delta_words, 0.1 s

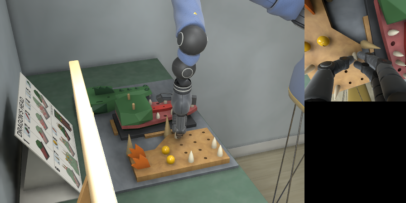R 73 745 1108, -5 99 12, 5 -11 99, 2, tips 0 -14 176, 15 14 178, -15 6 176. Base. Camera 809, -2 49 87, 100 3 0

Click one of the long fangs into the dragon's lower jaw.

R up 6 close 2t500508497i500490497m500498499 B500500500
